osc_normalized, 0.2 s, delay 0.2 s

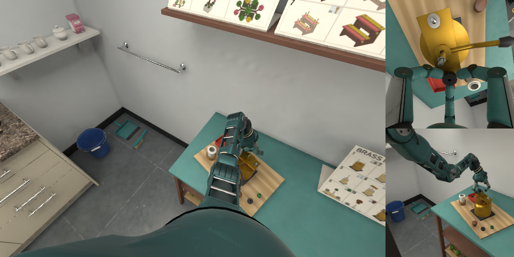R 603 -48 171, 0 1 -100, -30 95 1, 28, tips 0 -23 136, 20 12 135, -19 11 134. Base. Camera 101 27 918, 58 22 -78, 35 -93 0

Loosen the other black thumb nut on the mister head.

[0.002, -0.003, 0.001, -0.003, 0.010, 0.182, 0.68, 0.000, -0.021, 0.012, 0.024, 0.015, 0.016, -0.027, 0.016, 0.016, 0.000, 0.000, 0.000]
